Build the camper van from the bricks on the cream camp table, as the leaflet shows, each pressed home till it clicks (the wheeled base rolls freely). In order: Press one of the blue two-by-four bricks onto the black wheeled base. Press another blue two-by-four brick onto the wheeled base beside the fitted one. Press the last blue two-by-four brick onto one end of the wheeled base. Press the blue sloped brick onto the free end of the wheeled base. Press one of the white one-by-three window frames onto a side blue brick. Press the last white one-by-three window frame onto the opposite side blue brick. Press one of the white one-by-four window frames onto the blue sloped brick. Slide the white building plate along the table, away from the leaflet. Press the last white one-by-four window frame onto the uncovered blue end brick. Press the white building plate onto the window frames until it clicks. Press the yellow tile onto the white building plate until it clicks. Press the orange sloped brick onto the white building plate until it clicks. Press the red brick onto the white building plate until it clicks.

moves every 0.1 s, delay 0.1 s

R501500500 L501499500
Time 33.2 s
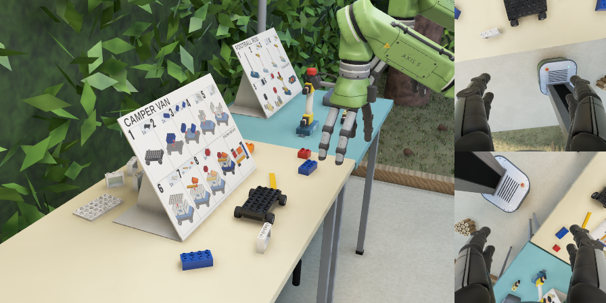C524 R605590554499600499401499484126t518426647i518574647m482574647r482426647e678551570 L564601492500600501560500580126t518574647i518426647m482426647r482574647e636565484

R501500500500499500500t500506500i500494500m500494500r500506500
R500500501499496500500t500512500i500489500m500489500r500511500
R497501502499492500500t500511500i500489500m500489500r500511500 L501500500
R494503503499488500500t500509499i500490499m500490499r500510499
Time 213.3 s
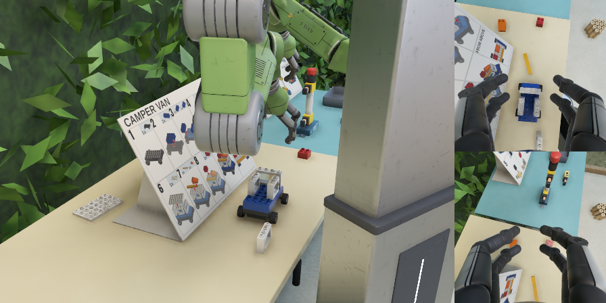C524 R540591601511582556598500481032t518476647i518524647m482524647r482476646e585563515 L529607529516587547595500469074t518545646i518455646m482455647r482544647e503563424

B456499468
B449500464
B450499464
B456499468
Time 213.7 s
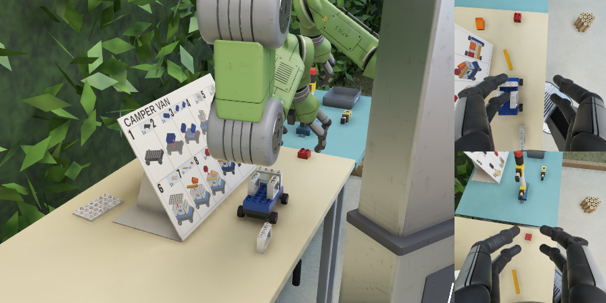C524 R565590585516582555596500472032t518476647i518524647m482524647r482476646e600563498 L547607514520586546591500459074t518545646i518455646m482455647r482544647e509563414

L496501505 B467499476
B482500486
hold
hold
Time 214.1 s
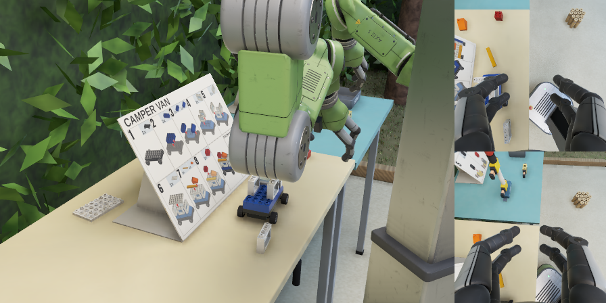C524 R580590574519582554594501466032t518476647i518524647m482524647r482476646e610563484 L557606505523586545589501454074t518545646i518455646m482455647r482545647e515563407

hold
hold
hold
hold
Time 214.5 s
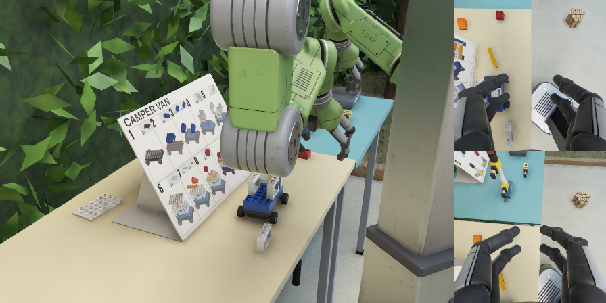C524 R578591577520582554594500466032t518476647i518524647m482524647r482476646e610563484 L556607507523586544589500454074t518545646i518455646m482455647r482545647e514563407

hold
hold
hold
hold
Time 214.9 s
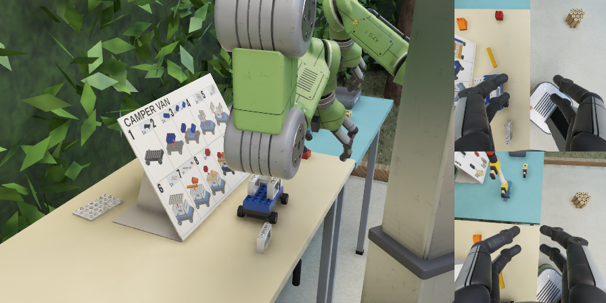C524 R579590575519582554594500466032t518476647i518524647m482524647r482476646e610563483 L557607506523586545589500454074t518545646i518455646m482455647r482545647e514563407

L494501506503498502500
Re500499500 L489502511506497504500t500497500i500503500m500503500r500497500e501508500
L487503513507496505500t500491500i500509500m500508500r500492500
L487502514508495505500t500488500i500512500m500512500r500488500
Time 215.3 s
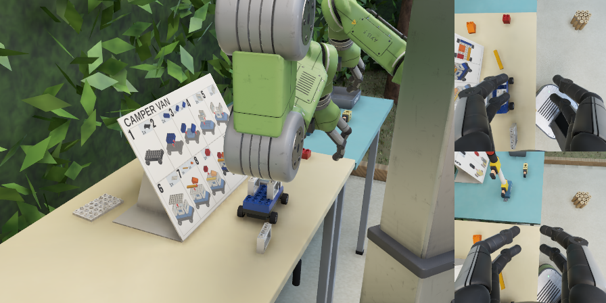C524 R578591576520582554594500466032t518476647i518524647m482524647r482476646e610563484 L553608510519585550590506457071t518543646i518457646m482457647r482543647e515564407

L486502515508495506500t500488500i500512500m500512500r500488500
L485502516508495506500t500488500i500512500m500512500r500488500
L480501520511494507500t500492500i500508500
L475500523514493509500t500493499i500511498m500511498r500489498
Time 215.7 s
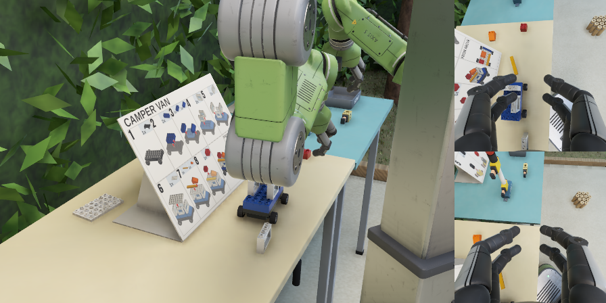C524 R578591576519582554594500466032t518476647i518524647m482524647r482476646e610563483 L546608518508579561592518465040t518528647i518471647m482471647r482529647e515566407

L472497524515493510500t500499500i500501500m500502500r500498500
L472493522516493510500t500497499i500503499m500504499r500496499
L472491520516493509500t500488496i500515495m500515495r500485495
L472489519517493509500t500499501i500501501m500501501r500499501
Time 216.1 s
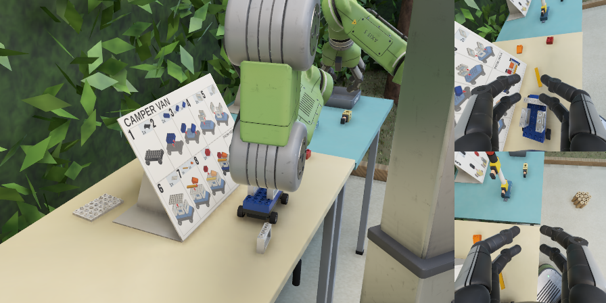C524 R578591576519582554594500466032t518476647i518524647m482524647r482476646e610563483 L534606528491563577591537481030t518523646i518477645m482478646r482522646e516568407

L471486517517493509500t500498500i500504500m500505500r500495500
L471482515517494508500t500505502i500493503m500493503r500507503
L470480513518494507500t500503501
L469477511519494506500r500505501
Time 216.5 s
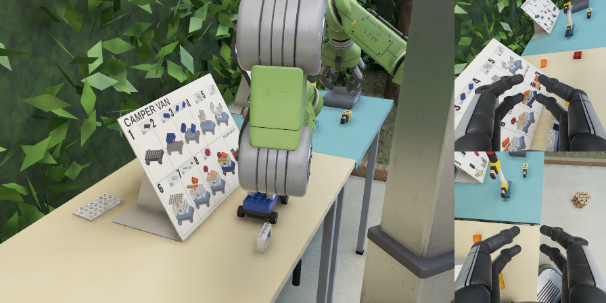C524 R578591576519582554594500466032t518476647i518524647m482524647r482476646e610563483 L520599536477541588587549500025t518521646i518480646m482481646r482519646e518570406

L466474509518494504500
L464471508518494503500
L462469508519494501500
L459466509519495500500
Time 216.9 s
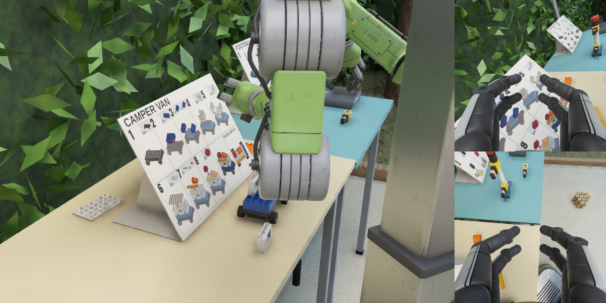C524 R578591576519582554594500466032t518476647i518524647m482524647r482476646e610563483 L505587541468515593584550521029t518522647i518478647m482478647r482522647e524572405

L457466509517497500500
L457467508515498499500
L456469508513499499500
L455470508512501500500
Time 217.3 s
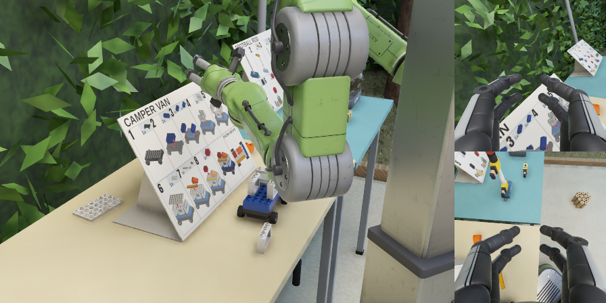C524 R578591576519582554594500466032t518476647i518524647m482524647r482476646e610563483 L487573545464493593584542535029t518522647i518478647m482478647r482523647e532575412

L452471506509503500500
L451474505506504500500
L450479503503505501500
L448485500500505501500
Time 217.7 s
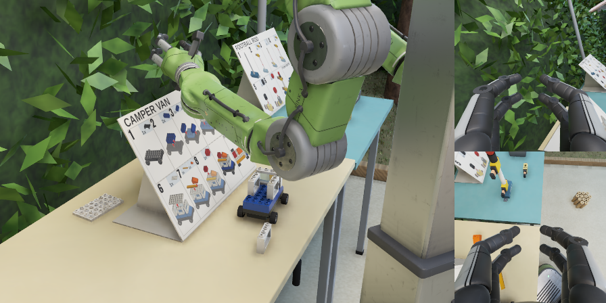C524 R578591576519582554594500466032t518476647i518524647m482524647r482476646e610563483 L466561549469481593585538536029t518522647i518477647m482478647r482523647e532573426

L446492496496506500500
L446499493492506498500
L447507488488504497500
L450513484486503495500
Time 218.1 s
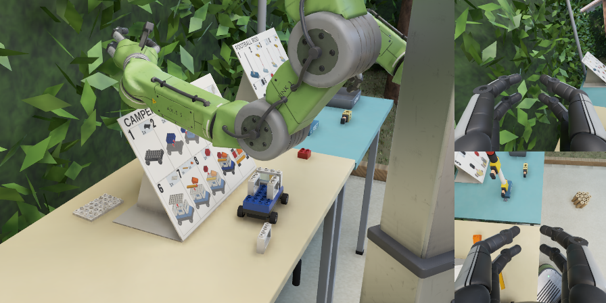C524 R578591576519582554594500466032t518476647i518524647m482524647r482476646e610563483 L442559547478489597588540525029t518522647i518477647m482478647r482523647e520570439

L455520481484502493500
L459524479483501492500
L465528479483500491500
L471530479483498490500
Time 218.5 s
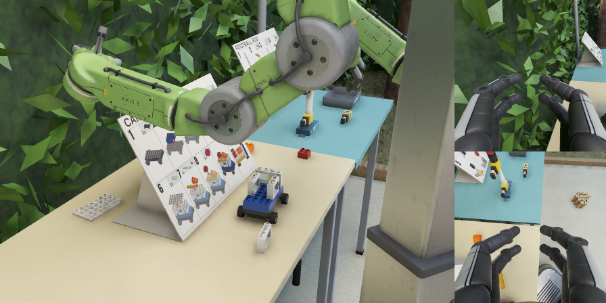C524 R578591576519582554594500466032t518476647i518524647m482524647r482476646e610563483 L422569539481513597593535513029t518522647i518477647m482478647r482523647e506565445

L477534479483497490500
L481536480484497489500
L486538481484496489500
L491540483484495489500
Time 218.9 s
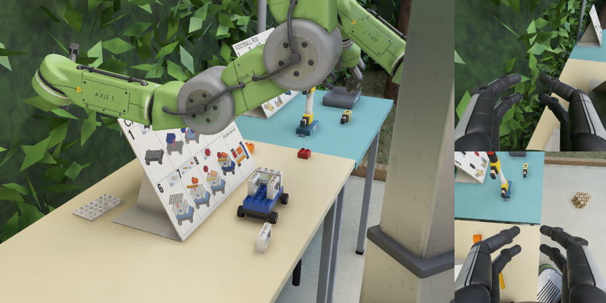C524 R578591576519582554594500466032t518476647i518524647m482524647r482476646e610563483 L412586530483539590597522509029t518522647i518477647m482478647r482523647e496561446

L496543484485495489500
L500546485485495489500
L505547487485494490500
L509548488485494491500
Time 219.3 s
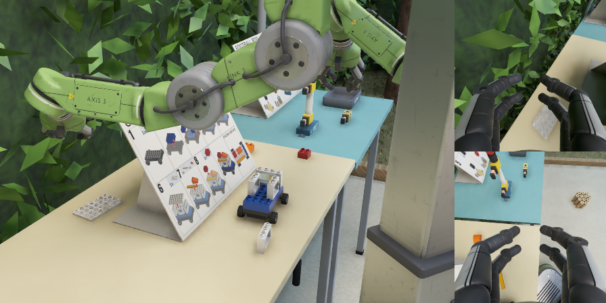C524 R578591576520582554594500466032t518476647i518524647m482524647r482476646e610563483 L410607523485561578599508513029t518522647i518477647m482478647r482523647e492560448

L512545490487495493500
L513540492489496495500
L513536494490496496500
L513531495491497497500
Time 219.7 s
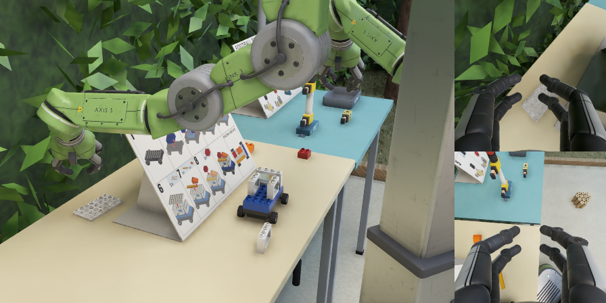C524 R578591576520582554594500466032t518476647i518524647m482524647r482476646e610563483 L415627519487576564598501519029t518522647i518477647m482478647r482523647e492561449

L511524496494498499500
L506516497497499499500
L504508499
hold
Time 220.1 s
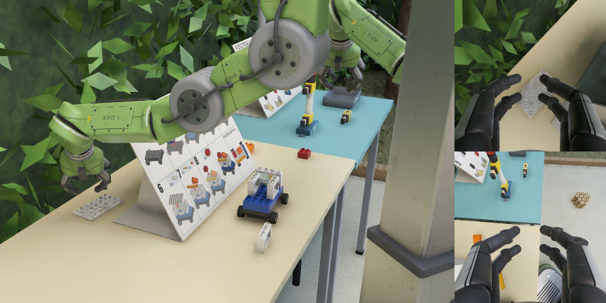C524 R578591576520582554594500466032t518476647i518524647m482524647r482476646e610563483 L418637518488581558598499521029t518522647i518477647m482478647r482523647e493563450

L501500499
L501499499
hold
hold
hold
